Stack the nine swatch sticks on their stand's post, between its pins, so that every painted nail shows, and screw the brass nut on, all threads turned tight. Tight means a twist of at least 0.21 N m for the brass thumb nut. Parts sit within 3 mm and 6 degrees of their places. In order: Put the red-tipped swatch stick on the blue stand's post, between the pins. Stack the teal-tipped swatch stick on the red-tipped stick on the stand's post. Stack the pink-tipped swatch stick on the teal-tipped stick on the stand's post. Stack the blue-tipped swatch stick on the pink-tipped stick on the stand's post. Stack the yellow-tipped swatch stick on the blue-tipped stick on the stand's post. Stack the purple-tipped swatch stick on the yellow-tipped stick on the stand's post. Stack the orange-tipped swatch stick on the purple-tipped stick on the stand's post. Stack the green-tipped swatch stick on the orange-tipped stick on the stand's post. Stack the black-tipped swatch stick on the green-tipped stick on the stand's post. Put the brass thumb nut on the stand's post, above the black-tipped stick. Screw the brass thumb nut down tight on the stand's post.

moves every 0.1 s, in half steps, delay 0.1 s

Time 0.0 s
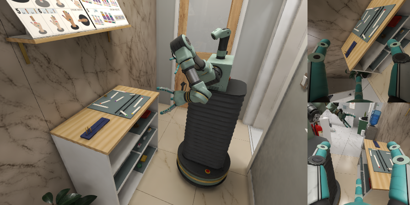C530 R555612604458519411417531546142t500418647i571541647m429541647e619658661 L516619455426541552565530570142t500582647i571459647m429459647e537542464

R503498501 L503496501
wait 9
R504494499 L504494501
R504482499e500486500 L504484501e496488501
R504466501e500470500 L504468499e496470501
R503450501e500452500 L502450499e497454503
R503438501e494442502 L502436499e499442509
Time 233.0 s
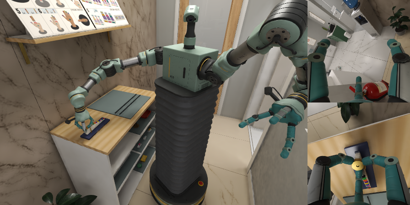C530 R387670451500600500473500596021t500479632i515508632m485510632e425584505 L588587343421541454464530588142t500582647i571459647m429459647e588510366

R503496503500548500500
R503496503500548500500
R503496503500548500500
R503496503500550500500
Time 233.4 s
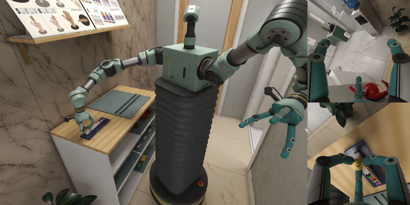C530 R387670451500600500502500600021t500479632i515509632m485509632e425584505 L587587343421541454464530588142t500582647i571459647m429459647e588510366

R503496503500550500500
R503496503500548500500
R503496501500548500500
R503496501500548500500
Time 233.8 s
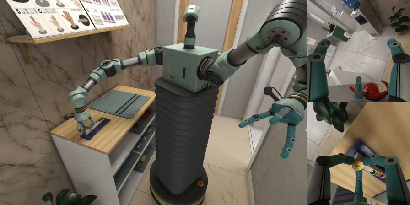C530 R387670451500600500531500595021t500479632i515509632m484509632e425585505 L588587343421541454464530588142t500582647i571459647m429459647e588510366

R503494501500548500500
R503494501499548503500
R503496501499548503500
R503496501500548500500
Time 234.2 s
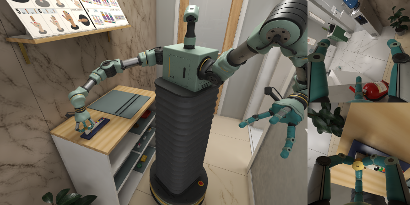C530 R387670451499600500557501582021t500479632i514509632m484509632e425585505 L587586344421541454464530588142t500582647i571459647m429459647e588510366

R503496501500548500500
R503494501500548500500
R503494501500548500500
R503496501500548500500
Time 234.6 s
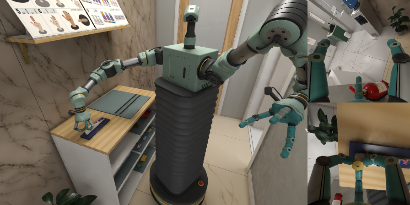C530 R388670451500600500578500563021t500479632i514509632m484509632e425586505 L587587344421541454464530588142t500582647i571459647m429459647e588510366

R503496501500548500500
R503494501500548500500
R503494501500548500500
R503496501500550500500
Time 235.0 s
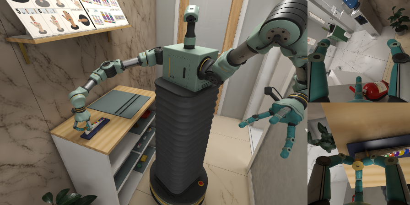C530 R388670451500600500591500541021t500479632i515509632m484509632e426586505 L587586344421541454464530588142t500582647i571459647m429459647e588510366

R503494501500550500500
R503494501500548500500
R503494501500548500500
R502496499501548502500
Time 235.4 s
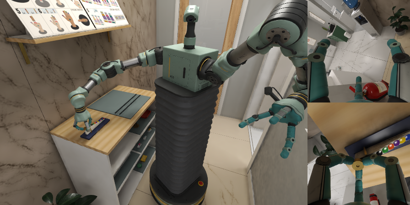C530 R388670450500600500599500513021t500479632i515509632m484509632e426587505 L587586344421541454464530588142t500582647i571459647m429459647e588510366

R503496501501548502500
R500494500500548500500
R501494502500548500500
R500494500500548500500
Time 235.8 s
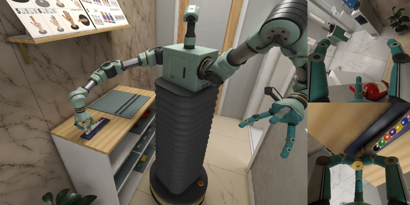C530 R388670450500600501598500481021t500479632i515509632m485509632e426587505 L588586344421541454464530588142t500582647i571459647m429459647e588510366

R500494500500548500500
R500496500498548501500
R501494502498548501500
R501494502500548500500
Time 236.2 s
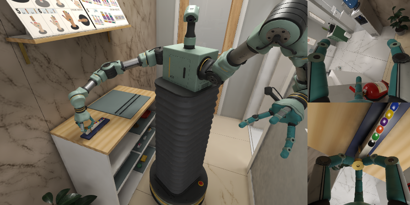C530 R388670450500600500589500454021t500479632i515509632m485509632e426588505 L588586344421541454464530588142t500582647i571459647m429459647e588510366

R501494502500548500500
R500494500500548500500
R500494500500548500500
R500494500500548500500
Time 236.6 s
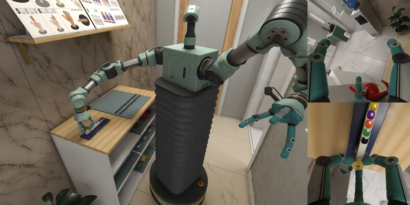C530 R388670450500600500574500433021t500479632i515509632m485509632e426589505 L588587344421541454464530588142t500582647i571459647m429459647e588510366

R501494502500548500500
R501494502501548502500
R501494502500550500500
R501494502500550500500
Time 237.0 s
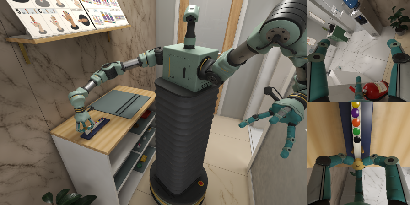C530 R388670450500600501552500415021t500479632i515509632m485509632e426589505 L588586344421541454464530588142t500582647i571459647m429459647e588510366

R499494503500548500500
R499494503500548500500
R499494503500548500500
R499494503500548500500
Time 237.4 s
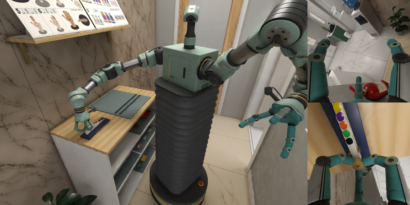C530 R387670450501600501522500402021t500479632i515509632m485509632e426590505 L588587344421541454464530588142t500582647i571459647m429459647e588510366

R499494503500548500500i486496491m514491490
R499494503501548502500
R499494503501548502500
R499494503500548500500
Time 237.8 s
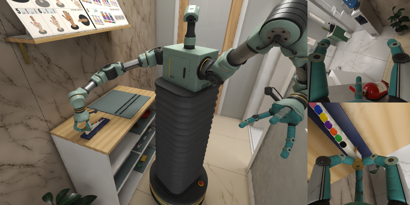C530 R387670450500600501497501400021t500479632i515509632m485510632e427591505 L588587344421541454464530588142t500582647i571459647m429459647e588510366

R499494503498550501500
R499494503498550501500
R499494503500548500500
R499494503500546500500
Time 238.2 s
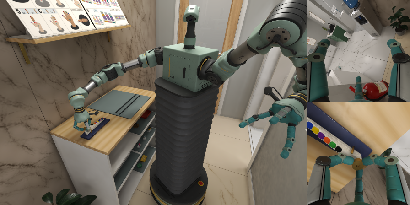C530 R387670450501600500465501406021t500479632i515509632m485510632e427591505 L588586344421541454464530588142t500582647i571459647m429459647e588510366

R499494503500532500500
hold
hold
hold
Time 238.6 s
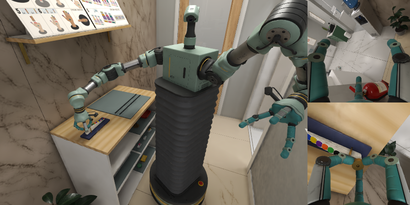C530 R387670450501600500455501411021t500479632i515508632m485510632e427592505 L588587343421541454464530588142t500582647i571459647m429459647e588510366

R499494503499500503500t500507496i489497494m510491493
R499492504499494503500t500502499i496499498m504497498
R499490504499456503500t500499500i500501500m499500500
R500492506500414500500t500498500i501501500m498501500
R500492506500380500500t500497499i502502499m497502499
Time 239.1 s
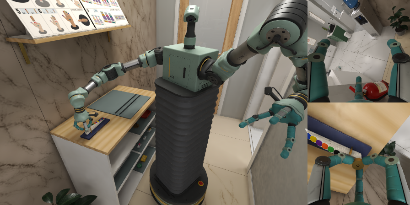C530 R387670450499600500474500403025t500477632i517510633m484511633e426591506 L588587343421541454464530588142t500582647i571459647m429459647e588510366

R502494506500368500500t500496500i503501499m497502500
R502496506500366500500t500498500m497502500
R501496504500366500500i502500499
R501498504500366500500
